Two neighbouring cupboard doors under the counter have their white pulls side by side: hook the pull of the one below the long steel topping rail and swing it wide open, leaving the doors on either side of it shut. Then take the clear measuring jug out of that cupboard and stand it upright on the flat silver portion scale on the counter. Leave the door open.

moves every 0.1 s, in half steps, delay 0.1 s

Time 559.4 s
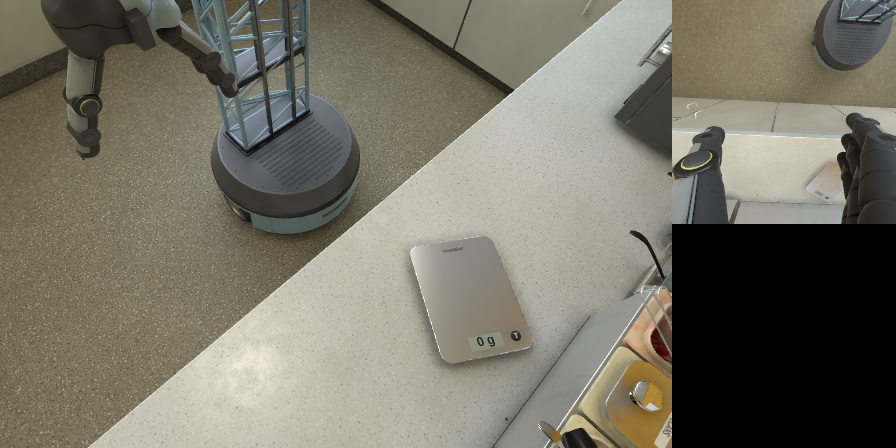C561 R450599343500600500572500569152t500408676i530590678m500590678r470590678e458493453

hold
Rt500509504i500495502m500495502r500495502
Rt500540512i500476509m500476509r500476509
Rt500581510i500449512m500449512r500449512
Rt500612490i500436509m500436509r500436509
Rt500603474i500443502m500443502r500443502
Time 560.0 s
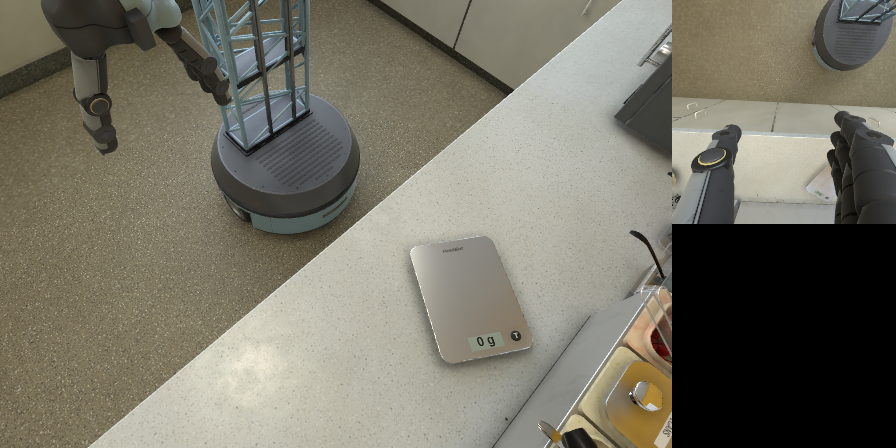C561 R450599343500600500572501569077t500457689i530557689m500557689r470557689e458493453

Ri500465499m500465499r500465499
Ri500490499m500494500r500490499
Rt500518489i500500499m500483497r500500499
Rt500510492i500495490m500472488r500495490
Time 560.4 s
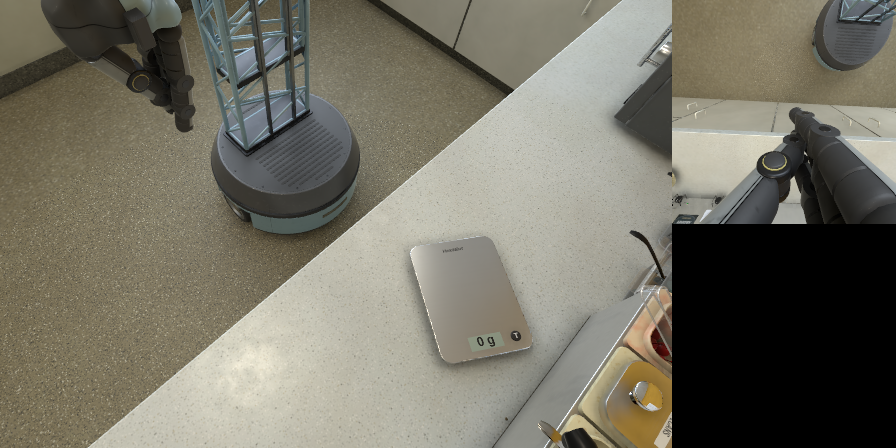C561 R450599343500600500572501569000t500521676i530515690m500537692r470515690e458493453

Rt500493498i500493470m500469468r500493470
Rt500483499i500499450m500478448r500499450
Rt500477501i500507458m500482449r500507458
Rt500475507i500510475m500478458r500510475
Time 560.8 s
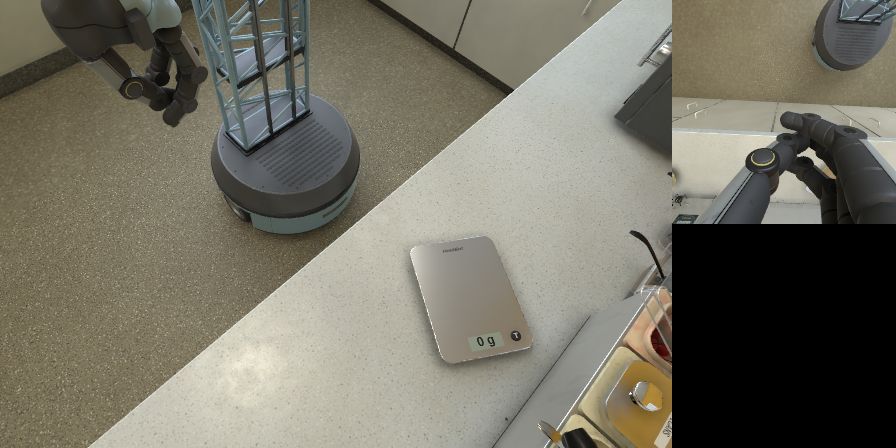C561 R450599343500600500572501569000t500519668i530505649m500536669r470505649e458493453

Rt500489501i500505491m500490478r500505491
Rt500494500i500503496m500500494r500503496
Rt500497500m500501498
R507508503t500498501m500499498
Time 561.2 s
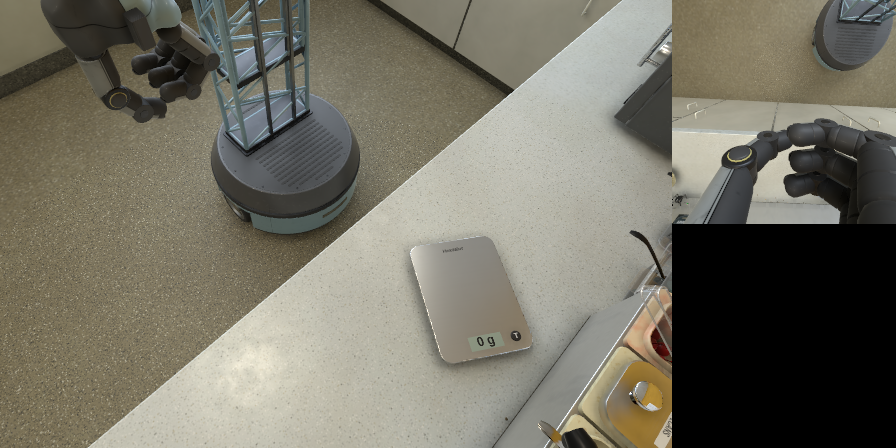C561 R450599343500600500572501569000t500499674i530513633m500517634r470513633e458493453

R516522505501500502500t500500501
R531542512
R543560515502502503500t500501501
R552574521m500499500
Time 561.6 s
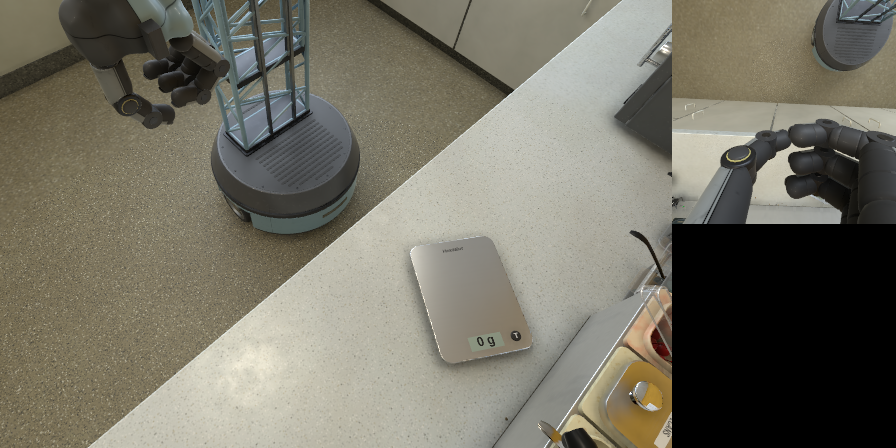C561 R454605345499600500572501569000t500499675i530514633m500516633r470514633e460493452

R561584523502500503500
R562590524503500500500t500501500
R563592526503500500500
R563590526
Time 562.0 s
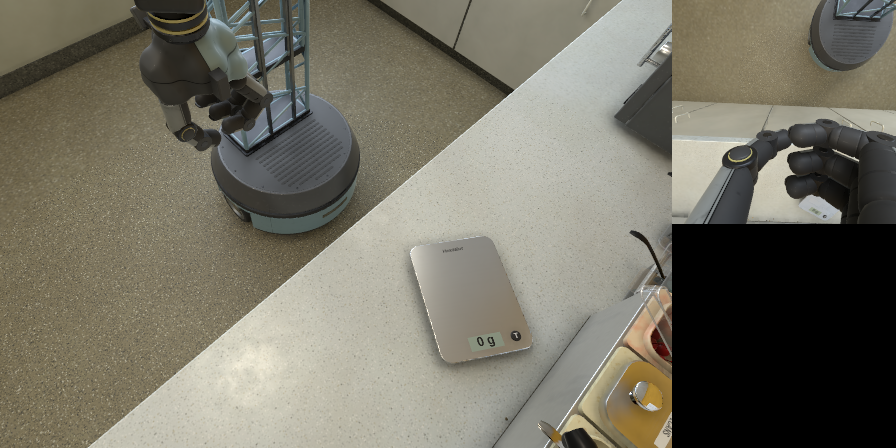C561 R466623349497600503573500569000t500499676i530514633m500515633r470514633e463496447

R563590526
R562590527499500498500
R562592527498500497500
R562590527495500494500
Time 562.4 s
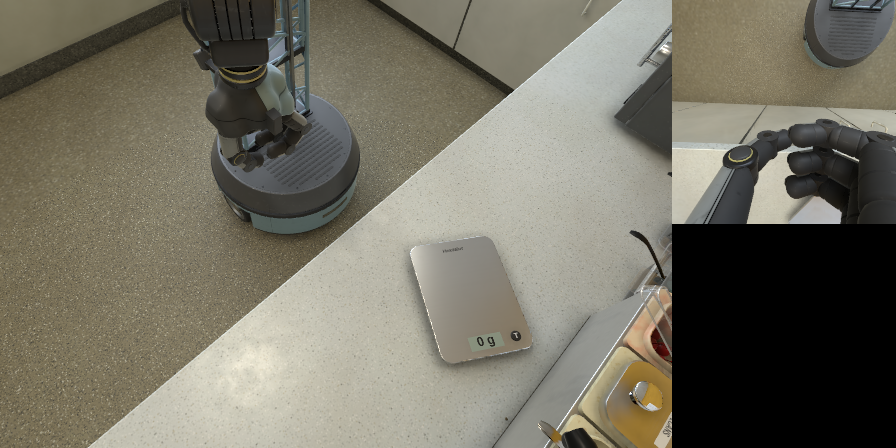C561 R479642354497600503573500569000t500500675i530514633m500515633r470514633e467500440

R562590527494498495500
R561590530491498494500
R561590530488496494500
R561588533487496492500
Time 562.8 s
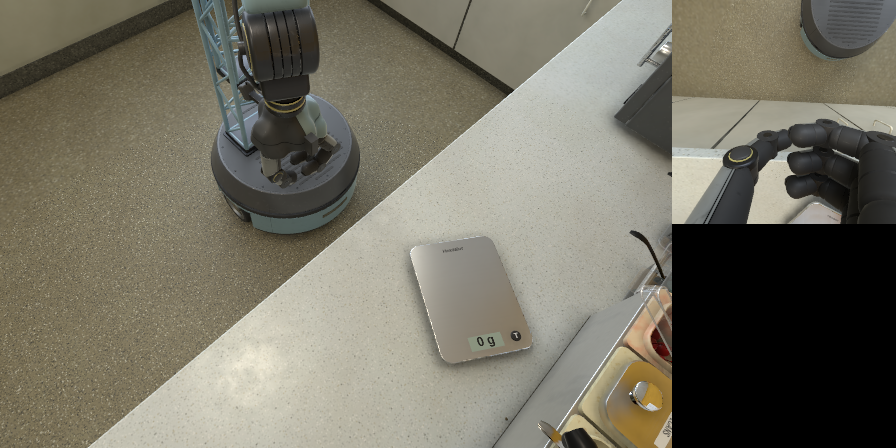C561 R492661360501600498572501569000t500500675i530514633m500515633r470514633e472504434

R561588533485494489500
R562590534482494489500
R561588537478492486500
R560586538475490483500
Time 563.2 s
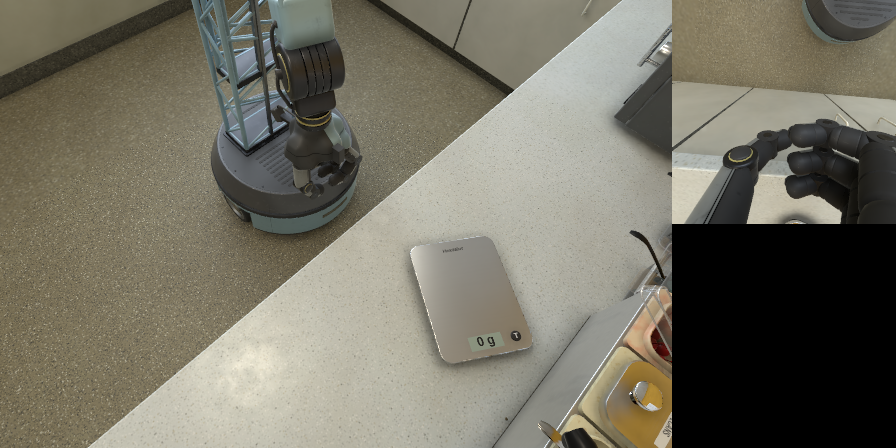C561 R504677366507599489570503572000t500500675i530514633m500515633r470514633e476509428

R558582539473488480500
R553578538471488477500
R551572537471486474500e502568442
R544568537473484473500e479582434
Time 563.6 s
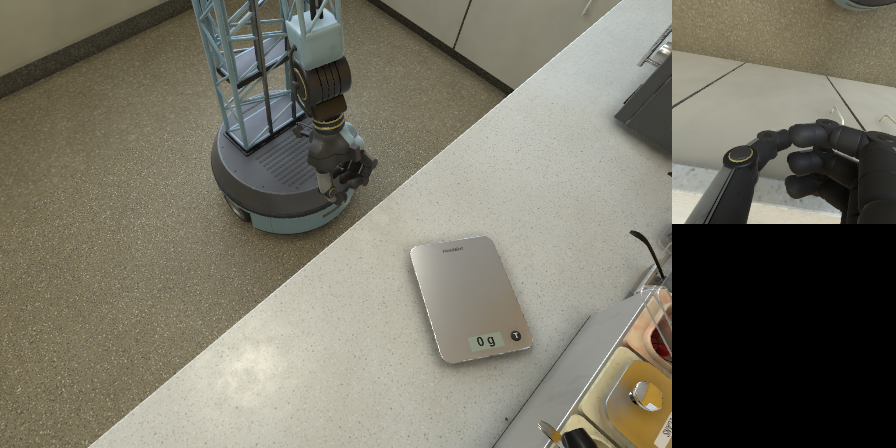C561 R516695373521594473565508576000t500500675i530514633m500515633r470514633e484518419

R540562535474482472500e462592431
R537558535477482472500e448602432
R535552531479480471500e437610437
R532550531482478469500
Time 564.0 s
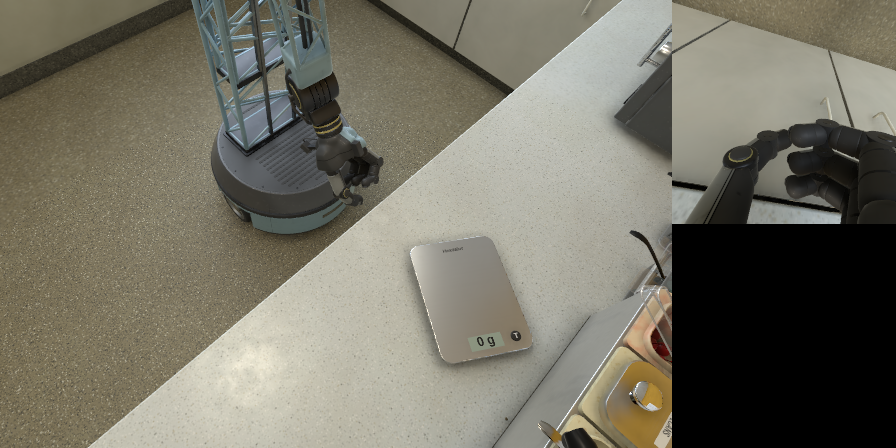C561 R527709381544580460556510582000t500500675i530514633m500515633r470514633e476541403

R531548529484478467500
R528542529486478468500
R526538528490476470500
R522532524493478473500
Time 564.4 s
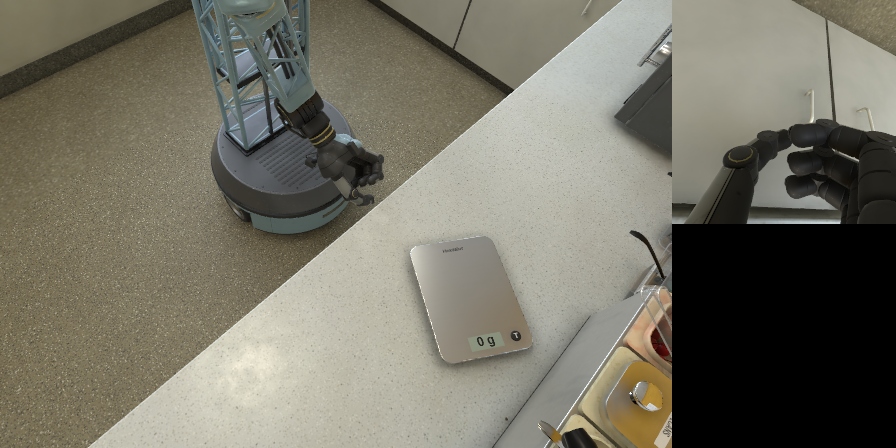C561 R534718388566564461545508589000t500500675i530514633m500515633r470514633e462564395

R517528520495480479500
R512522516497484485500e456558495
R508516511499488488500e466542497
R505508506500492493500
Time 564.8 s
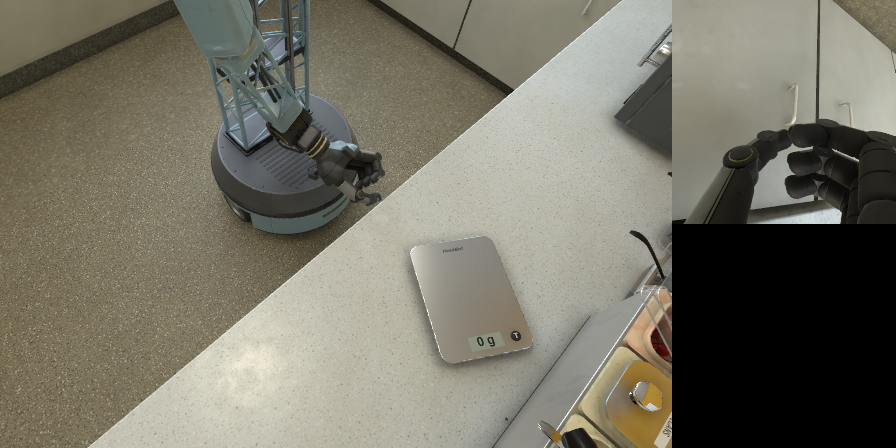C561 R538723392578554469534505594000t500500675i530514633m500515633r470514633e453576393

R501504502
hold
hold
R502502499
